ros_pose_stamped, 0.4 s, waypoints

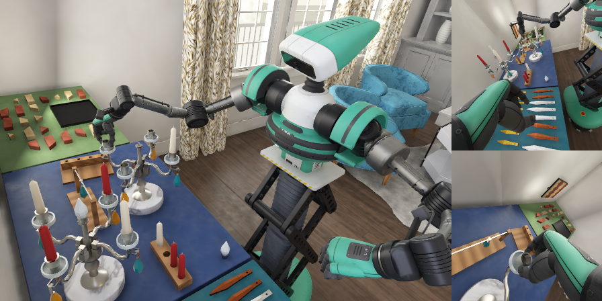R 578 -445 262, -3 2 -100, 47 -88 -4, 17, tips 14 25 125, 15 69 125, 6 45 62, -10 42 56, -22 41 51. L 399 422 347, -23 -17 -96, -40 91 -6, 14, tips 16 -26 124, 15 -67 125, 6 -43 74, -10 -40 66, -21 -39 59. Base. Camera 897 590 891, -56 -64 -52, -78 62 9
right_pose: {position: {x: 0.5783, y: -0.4453, z: 0.2624}, orientation: {x: -0.970, y: -0.241, z: 0.014, w: 0.015}}
right_gripper: {position: 0.0169}
right_thumb: {thumb_x: 0.0137, thumb_y: 0.0247, thumb_z: 0.1246}
right_index: {index_x: 0.0145, index_y: 0.0687, index_z: 0.1255}
right_middle: {middle_x: 0.0063, middle_y: 0.0446, middle_z: 0.0624}
right_ring: {ring_x: -0.0097, ring_y: 0.0425, ring_z: 0.0565}
right_little: {little_x: -0.0218, little_y: 0.0411, little_z: 0.0512}
left_pose: {position: {x: 0.3991, y: 0.4219, z: 0.3472}, orientation: {x: 0.198, y: -0.970, z: 0.060, w: 0.131}}
left_gripper: {position: 0.0135}
left_thumb: {thumb_x: 0.0155, thumb_y: -0.0265, thumb_z: 0.1243}
left_index: {index_x: 0.0150, index_y: -0.0670, index_z: 0.1252}
left_middle: {middle_x: 0.0062, middle_y: -0.0430, middle_z: 0.0739}
left_ring: {ring_x: -0.0100, ring_y: -0.0399, ring_z: 0.0659}
left_little: {little_x: -0.0211, little_y: -0.0393, little_z: 0.0593}
base: {forward: 0.0000, left: 0.0000, turn_left: 0.000}

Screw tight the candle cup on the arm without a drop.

right_pose: {position: {x: 0.5763, y: -0.4452, z: 0.2623}, orientation: {x: -0.768, y: -0.640, z: 0.008, w: 0.020}}
right_gripper: {position: 0.0199}
right_thumb: {thumb_x: 0.0137, thumb_y: 0.0220, thumb_z: 0.1246}
right_index: {index_x: 0.0146, index_y: 0.0704, index_z: 0.1254}
right_middle: {middle_x: 0.0063, middle_y: 0.0436, middle_z: 0.0674}
right_ring: {ring_x: -0.0097, ring_y: 0.0415, ring_z: 0.0605}
right_little: {little_x: -0.0208, little_y: 0.0391, little_z: 0.0532}
left_pose: {position: {x: 0.3988, y: 0.4215, z: 0.3476}, orientation: {x: 0.198, y: -0.970, z: 0.060, w: 0.131}}
left_gripper: {position: 0.0133}
left_thumb: {thumb_x: 0.0152, thumb_y: -0.0262, thumb_z: 0.1243}
left_index: {index_x: 0.0148, index_y: -0.0666, index_z: 0.1251}
left_middle: {middle_x: 0.0065, middle_y: -0.0433, middle_z: 0.0737}
left_ring: {ring_x: -0.0102, ring_y: -0.0401, ring_z: 0.0655}
left_little: {little_x: -0.0215, little_y: -0.0393, little_z: 0.0586}
base: {forward: 0.0001, left: 0.0001, turn_left: 0.000}
